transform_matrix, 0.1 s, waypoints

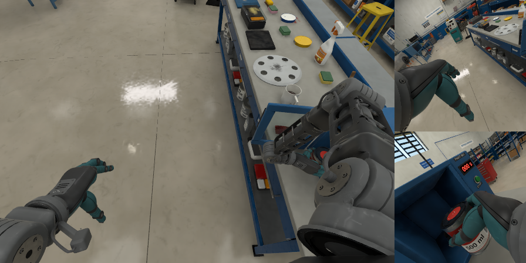R -38 -650 1058, -50 -83 -26, -86 50 9, 88, tips 14 -2 124, 20 107 124, 3 95 126, -14 96 122. L 458 -41 1338, -1 -13 -99, -64 76 -9, 96, tips 15 12 123, 21 -106 124, 4 -106 125, -13 -107 122. Base. Camera 200 -58 1795, 31 -46 -83, -82 -57 0
right matrix: -0.057 -0.863 -0.502 -0.038 -0.265 0.498 -0.826 -0.650 0.963 0.086 -0.257 1.058; gripper: 0.088; thumb: 0.014 -0.002 0.124; index: 0.020 0.107 0.124; middle: 0.003 0.095 0.126; ring: -0.014 0.096 0.122
left matrix: -0.769 -0.639 -0.014 0.458 -0.632 0.763 -0.134 -0.041 0.097 -0.094 -0.991 1.338; gripper: 0.096; thumb: 0.015 0.012 0.123; index: 0.021 -0.106 0.124; middle: 0.004 -0.106 0.125; ring: -0.013 -0.107 0.122
base: 0.000 0.000 0.000

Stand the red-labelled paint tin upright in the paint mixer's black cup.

right matrix: -0.054 -0.872 -0.486 -0.058 -0.272 0.481 -0.833 -0.666 0.961 0.087 -0.263 1.053; gripper: 0.072; thumb: 0.020 0.042 0.120; index: 0.021 0.094 0.128; middle: 0.003 0.084 0.126; ring: -0.013 0.094 0.122
left matrix: -0.769 -0.639 -0.015 0.458 -0.632 0.763 -0.135 -0.042 0.098 -0.095 -0.991 1.338
base: 0.000 0.000 0.001
